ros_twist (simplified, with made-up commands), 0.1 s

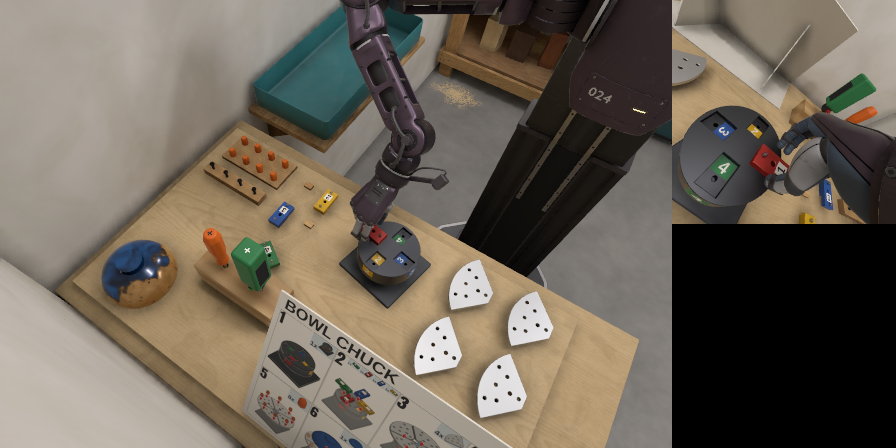R 417 -265 116, -1 -1 -100, 98 -18 -1, 35, tips 12 14 105, 19 62 105, 5 61 106, -8 35 47, -18 35 43. Base. Camera 820 -94 854, -43 -27 -86, -56 83 2

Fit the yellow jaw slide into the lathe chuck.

twist: {linear: {x: -0.016, y: -0.044, z: 0.037}, angular: {x: 0.00, y: 0.00, z: -0.37}}
gripper: {position: 0.041}
thumb: {thumb_x: 0.000, thumb_y: 0.000, thumb_z: 0.000}
index: {index_x: 0.000, index_y: 0.000, index_z: 0.000}
middle: {middle_x: 0.000, middle_y: 0.000, middle_z: 0.000}
ring: {ring_x: 0.010, ring_y: -0.020, ring_z: 0.002}
little: {little_x: 0.000, little_y: -0.010, little_z: 0.022}
cmd_vel: {linear: {x: 0.000, y: 0.000}, angular: {z: 0.00}}
